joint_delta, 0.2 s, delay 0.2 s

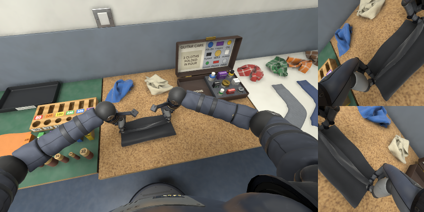R joints 45 32 -69 95 43 -75 39, 480 -109 40, -35 -12 -93, 88 31 -37, 0, tips 16 40 123, 17 55 124, 7 45 63, -10 43 56, -22 42 51. L joints 38 35 -64 103 36 -80 52, 452 127 40, -36 4 -93, -93 11 36, 0, tips 16 -40 123, 17 -55 124, 6 -45 63, -10 -43 56, -22 -42 51. Torso joints 810. Base. Head -8 55. Camera 122 -10 691, 57 -8 -82, -14 -99 0

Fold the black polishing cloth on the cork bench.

R502480497453502515480500t503528486i505473486m500500500r500500500l501499501 L503486500455506518479500t503472486i505528484m500500500r500500500l501501501 B500500500 E499500
